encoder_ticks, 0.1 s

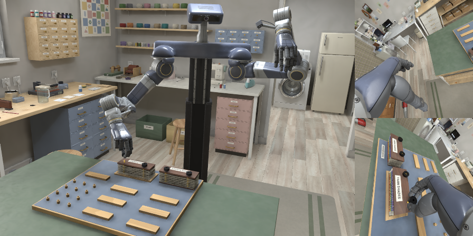R joints 62 47 -58 81 65 -78 -41, 528 -320 938, 0 0 -100, 77 64 0, 15, tips 15 31 124, 24 60 125, 5 63 125, -10 43 56, -22 42 51. L joints 60 99 -32 91 80 -115 26, 442 324 1332, 0 0 -100, -100 0 0, 96, tips 15 12 123, 21 -106 124, 4 -106 125, -13 -107 122, -28 -104 102. Torso joints 637. Base. Camera 1756 -21 1482, -96 -6 -29, -7 100 3
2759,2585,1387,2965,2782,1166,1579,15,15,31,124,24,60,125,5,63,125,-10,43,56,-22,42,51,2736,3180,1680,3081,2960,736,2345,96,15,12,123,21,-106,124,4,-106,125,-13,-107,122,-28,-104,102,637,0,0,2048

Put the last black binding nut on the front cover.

2758,2577,1385,2958,2778,1175,1570,0,17,48,119,22,53,123,6,54,122,-11,43,56,-21,41,51,2736,3180,1680,3081,2960,736,2345,96,15,12,123,21,-106,124,4,-106,125,-13,-107,122,-28,-104,102,637,0,0,2048
